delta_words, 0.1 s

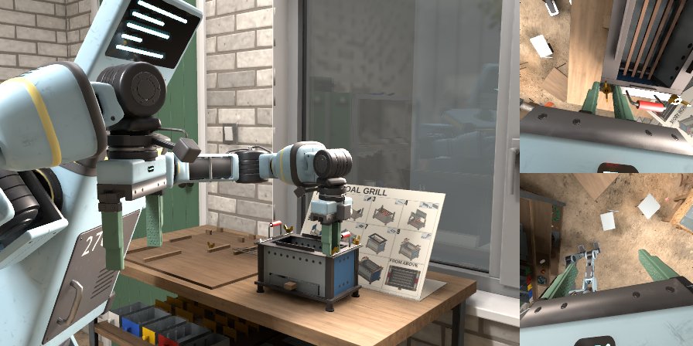R -165 177 683, 1 100 0, -20 0 -98, 110. L 173 325 1248, 0 100 0, 67 0 75, 25. Base. Camera 482, 0 11 99, 100 0 0

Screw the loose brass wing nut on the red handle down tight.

L right 0 close 24 B500500500
